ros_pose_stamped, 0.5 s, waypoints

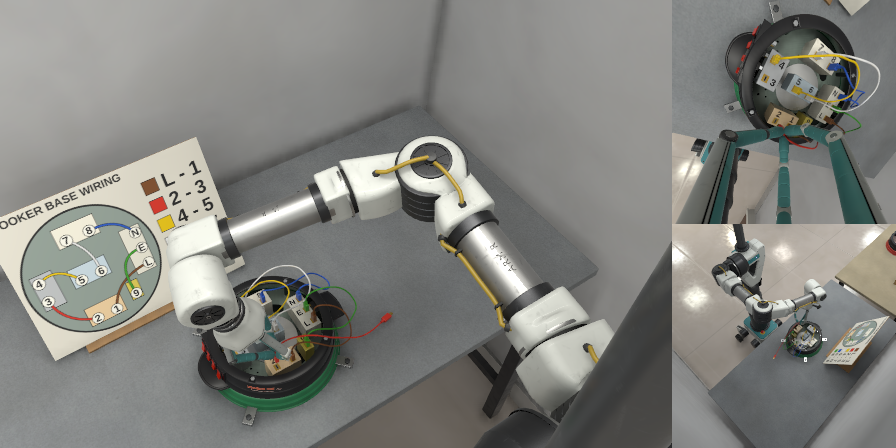R 468 18 132, 4 -34 -94, -1 -94 34, 3, tips 0 -7 199, 7 3 200, -8 5 200. Base. Camera -43 218 1127, 54 -34 -77, -52 -85 1
pose: {position: {x: 0.4678, y: 0.0177, z: 0.1319}, orientation: {x: 0.985, y: -0.003, z: 0.020, w: 0.170}}
gripper: {position: 0.0026}
thumb: {thumb_x: 0.0000, thumb_y: -0.0066, thumb_z: 0.1991}
index: {index_x: 0.0066, index_y: 0.0029, index_z: 0.2001}
middle: {middle_x: -0.0081, middle_y: 0.0046, middle_z: 0.2000}
base: {forward: 0.0000, left: 0.0000, turn_left: 0.000}

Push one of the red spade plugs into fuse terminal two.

pose: {position: {x: 0.4669, y: 0.0182, z: 0.1244}, orientation: {x: 0.980, y: 0.038, z: 0.043, w: 0.189}}
gripper: {position: 0.0000}
thumb: {thumb_x: 0.0000, thumb_y: -0.0055, thumb_z: 0.1993}
index: {index_x: 0.0035, index_y: 0.0024, index_z: 0.1992}
middle: {middle_x: -0.0049, middle_y: 0.0032, middle_z: 0.1988}
base: {forward: 0.0000, left: 0.0001, turn_left: 0.000}
